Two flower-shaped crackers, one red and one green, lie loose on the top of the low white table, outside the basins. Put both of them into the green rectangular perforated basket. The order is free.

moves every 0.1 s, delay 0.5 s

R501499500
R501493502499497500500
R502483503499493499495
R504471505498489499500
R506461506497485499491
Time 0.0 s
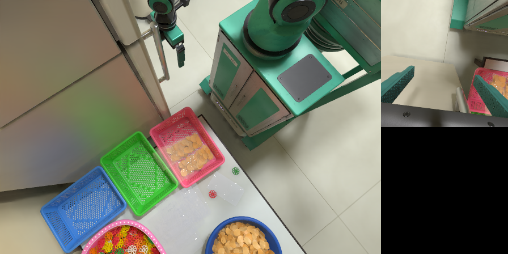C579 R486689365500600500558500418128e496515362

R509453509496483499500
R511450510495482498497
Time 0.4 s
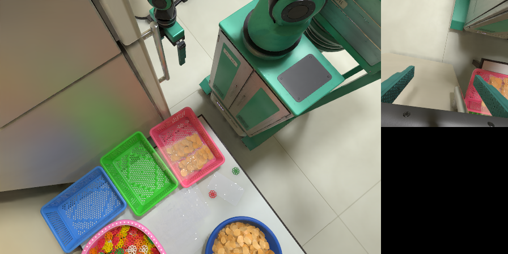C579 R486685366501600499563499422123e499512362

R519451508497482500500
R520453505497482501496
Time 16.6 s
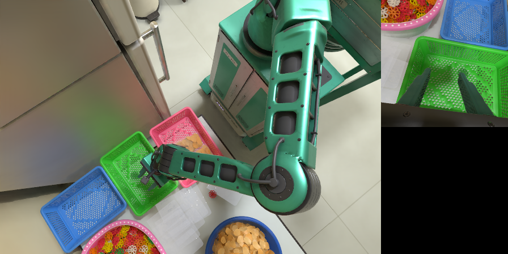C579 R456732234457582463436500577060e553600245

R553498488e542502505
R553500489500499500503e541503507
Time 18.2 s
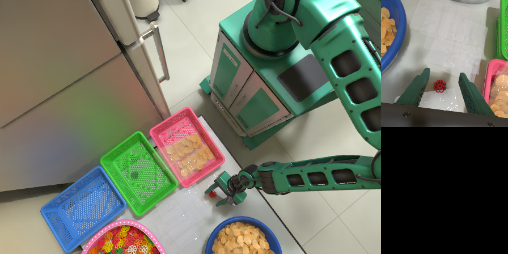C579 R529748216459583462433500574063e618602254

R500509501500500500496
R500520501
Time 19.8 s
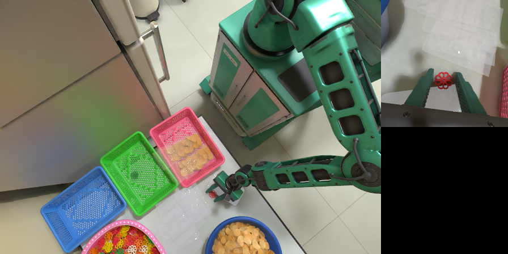C579 R530767216459583462432500574047e615620254

hold
R501497500500500500496
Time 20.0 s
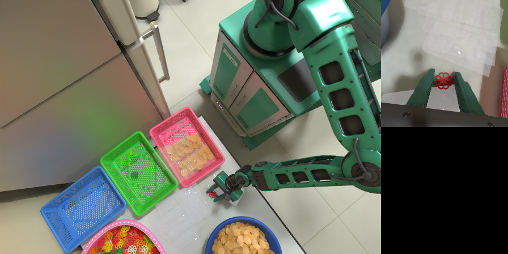C579 R530767216459583462432500574043e615620254

R503488500
R506476499
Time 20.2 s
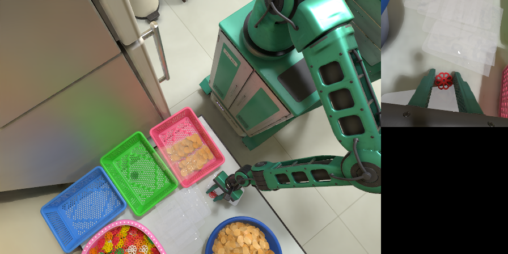C579 R530767216459583462432500574039e615620254

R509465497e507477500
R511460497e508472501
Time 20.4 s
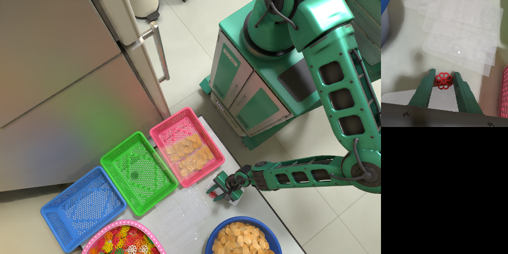C579 R530767216459583462432500574039e615620254

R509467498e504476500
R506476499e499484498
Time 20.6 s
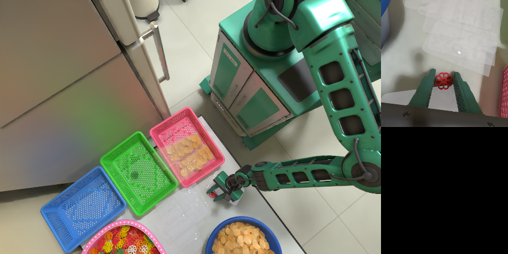C579 R530766216459583462432500574038e615620254

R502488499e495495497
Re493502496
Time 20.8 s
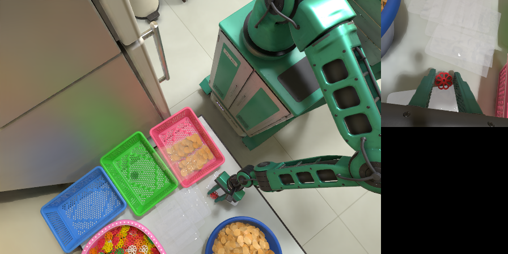C579 R531762216459583462432500573038e617616254

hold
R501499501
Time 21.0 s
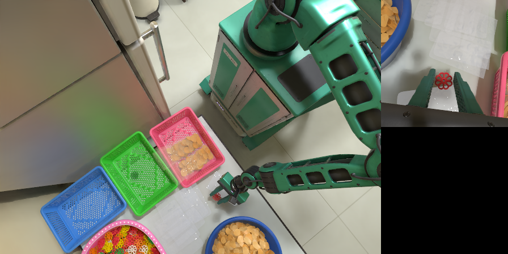C579 R533754215459583462432500573039e620609255

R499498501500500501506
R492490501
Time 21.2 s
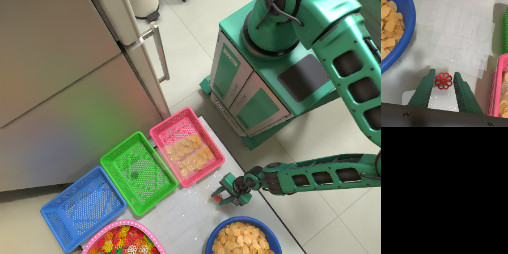C579 R535748214459583462432500574040e622604255

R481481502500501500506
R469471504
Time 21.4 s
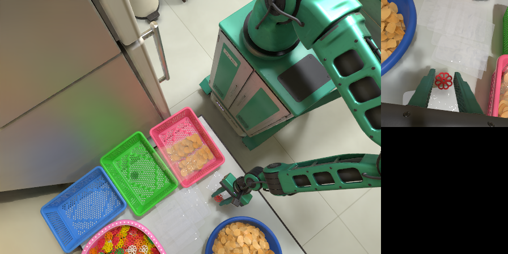C579 R535748214459583463432500574040e622603255

R460467505500502499500
R454466506
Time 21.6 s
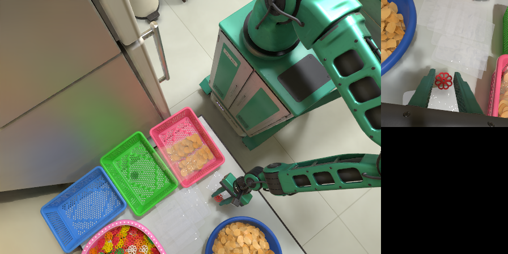C579 R535748214459583463432500574039e622603255

R451469506500502500500
R448473506
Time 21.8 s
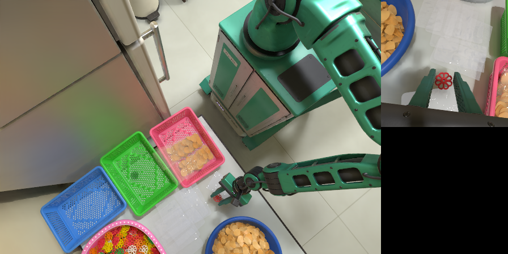C579 R533745214458583463432499574038e622602255

R447479506500502500500
R445485506
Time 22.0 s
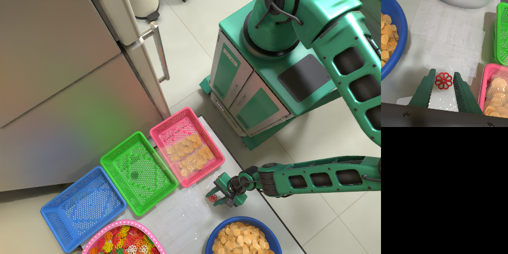C579 R525739215458583463433500574038e618598253

R443489506500502499500e444506488
R442495507e442512490
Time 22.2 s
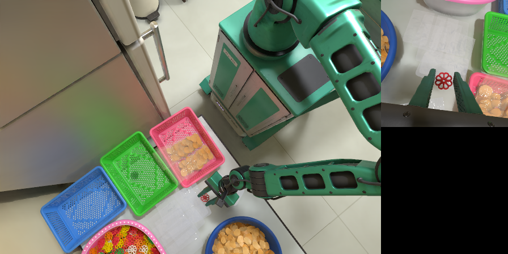C579 R518734216458583463434500575038e611592251

R444501506500501500500
R443508507500501500500
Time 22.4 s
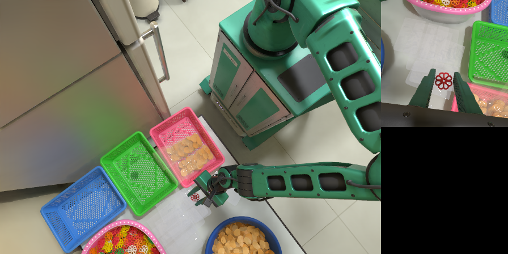C579 R504727218458583464435500576038e603588249

R446515506500502500500
R449526506
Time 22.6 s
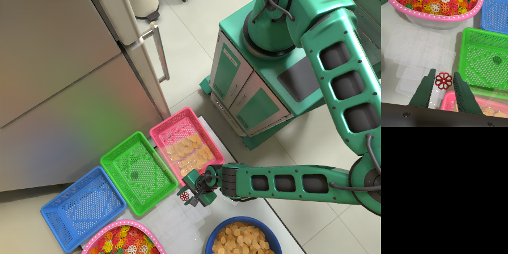C579 R496725219457583464436500577038e593586247

R455533505500501500500
R462540505
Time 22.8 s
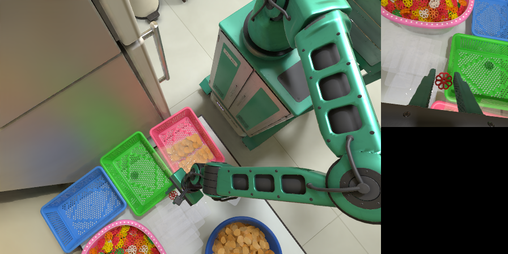C579 R484724220458584465437500577038e583587245

R469544504499501500500
R474548503
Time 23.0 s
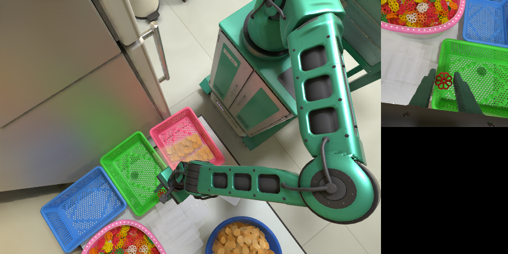C579 R472725222457584466437500578038e572589244

R479546502
R486539502500501501500
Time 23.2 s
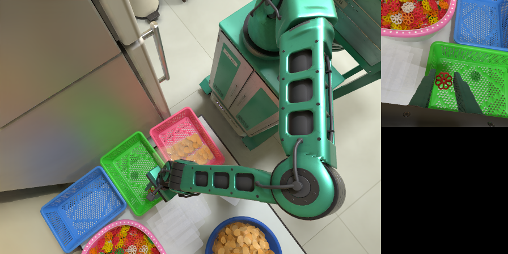C579 R458733223457584467439500579038e562595244

R493528501
R497520500
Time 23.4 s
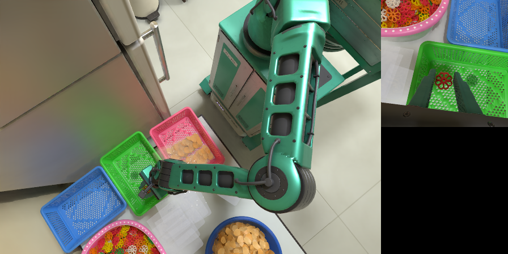C579 R451742224457584467439500579038e553603245

R500516501
R501508500
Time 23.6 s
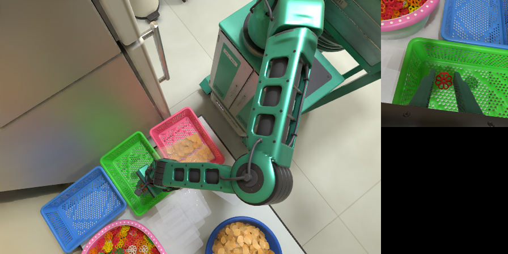C579 R445752225457584467439500579038e546612247

R501502501
hold
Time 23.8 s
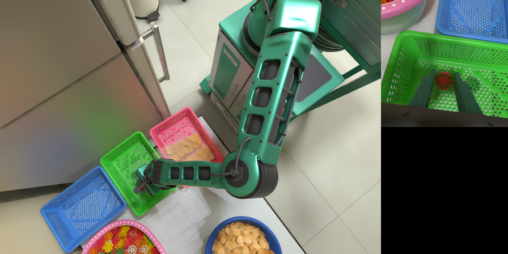C579 R442760225457584467440500580038e541620249

hold
R500499500500500500519
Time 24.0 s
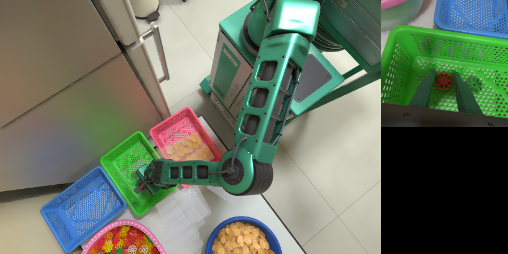C579 R442764225456584467440500580038e540624250

hold
hold
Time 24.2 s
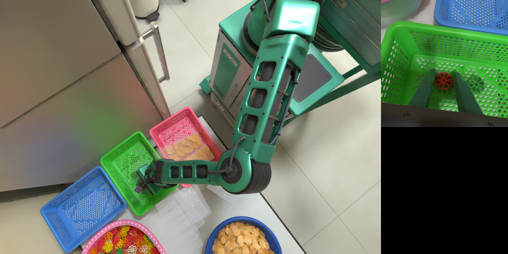C579 R442766225456584467440500580038e540626250

R501498501
hold
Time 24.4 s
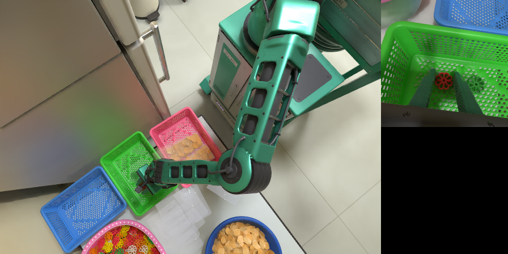C579 R442766225456584467440500580038e540626250

hold
R500493500500500500504
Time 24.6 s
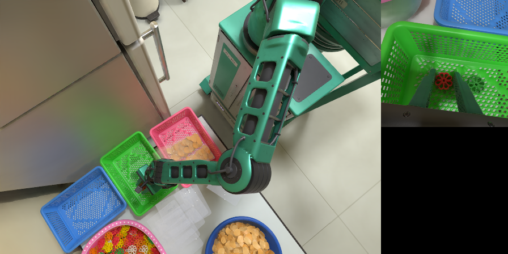C579 R442766225456584467440500580038e540626250

R501482500
R501468500500499500512
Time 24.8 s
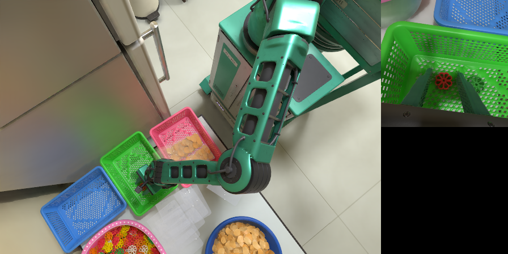C579 R442766225456584467440500580057e539626250

R502456500
R505450500500497501520e508474494
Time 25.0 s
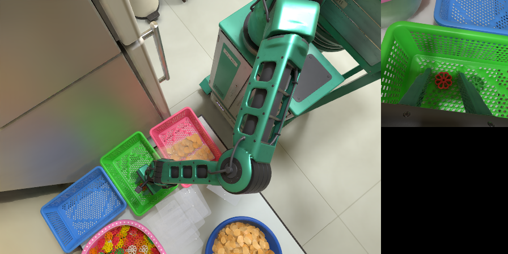C579 R442766225456584467440500580057e540626250

R510446500499494501500e511473495
R514449501499492501524
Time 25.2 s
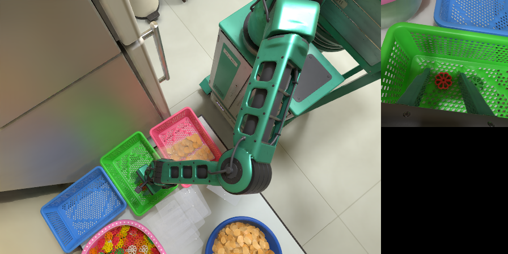C579 R442764225456584467440500580061e540625250

R517452500498490501500
R517461499499490501510
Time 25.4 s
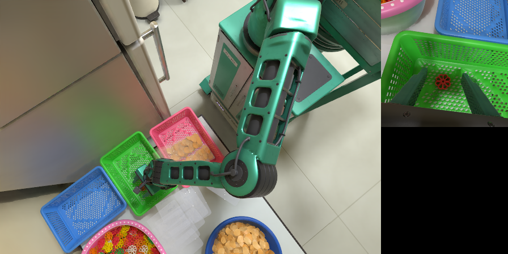C579 R442757225456584467439500580073e541620249

R513470500499492501500
R508484500499495501500
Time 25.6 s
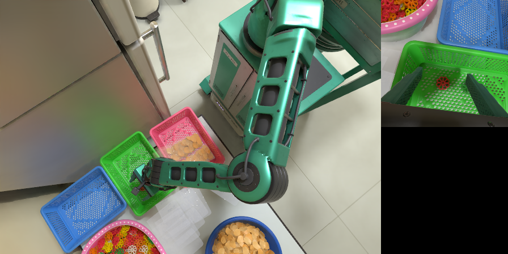C579 R443746225457583466437499578093e544613247

R504493500
hold
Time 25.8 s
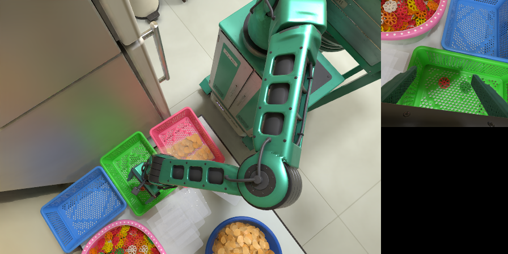C579 R447736225458583462433500574117e548606246

hold
hold
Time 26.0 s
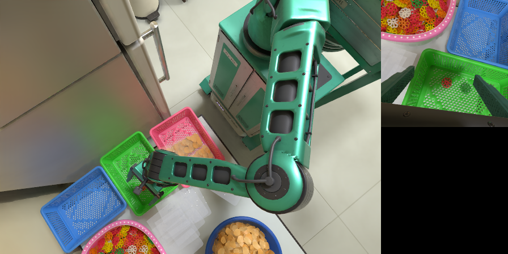C579 R450728225460582458428500569127e550600245

R501499501
hold
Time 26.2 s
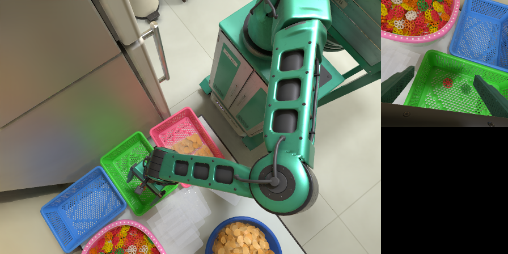C579 R451726225461581457426500567127e552597245

hold
hold
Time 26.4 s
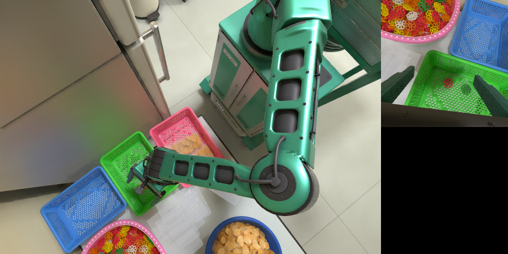C579 R451725225461581457426500567127e552597245

hold
hold
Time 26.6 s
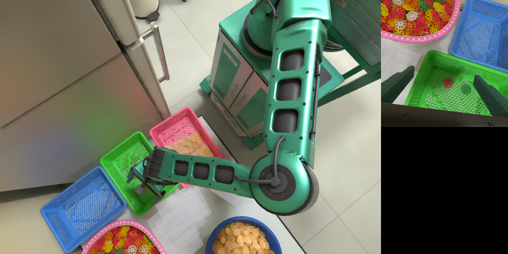C579 R451725225461581457426500567127e552597245

hold
hold
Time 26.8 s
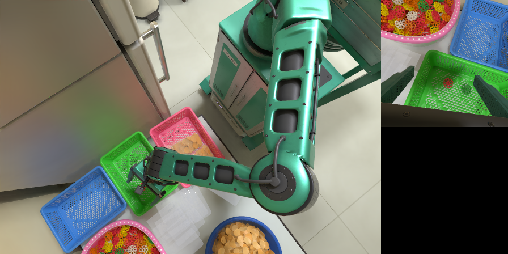C579 R451725225461581457426500567127e552597245

hold
hold
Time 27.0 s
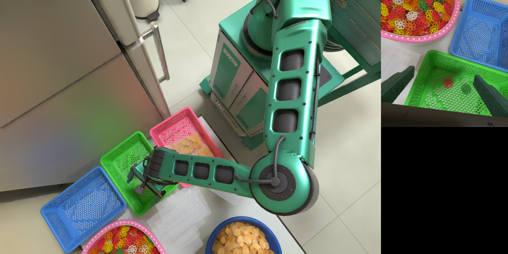C579 R451725225461581457426500567127e552597245

done
